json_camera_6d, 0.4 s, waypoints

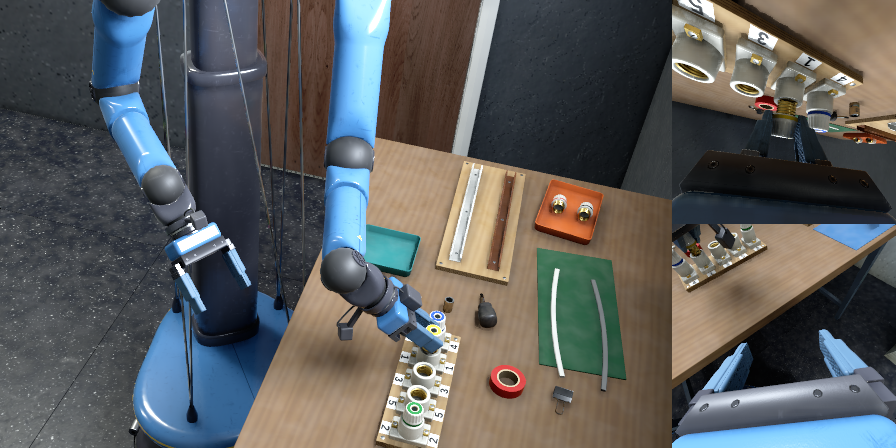R -208 127 1535, 47 88 0, -70 38 -60, 94. L 167 196 1488, 70 54 48, -5 -62 78, 33. Base. Camera 1959, 8 -77 -63
{"right": {"position": [-0.208, 0.127, 1.535], "rotation": [0.532, -0.284, -0.797, -0.701, 0.380, -0.603], "gripper": 0.094}, "left": {"position": [0.167, 0.196, 1.488], "rotation": [-0.715, 0.570, 0.406, -0.054, -0.623, 0.780], "gripper": 0.033}, "base": [0.000, 0.000, 0.000]}

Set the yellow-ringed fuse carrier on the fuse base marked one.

{"right": {"position": [-0.208, 0.127, 1.535], "rotation": [0.532, -0.284, -0.797, -0.701, 0.380, -0.603], "gripper": 0.094}, "left": {"position": [0.167, 0.202, 1.493], "rotation": [-0.719, 0.561, 0.411, -0.045, -0.627, 0.778], "gripper": 0.000}, "base": [0.000, 0.000, 0.000]}
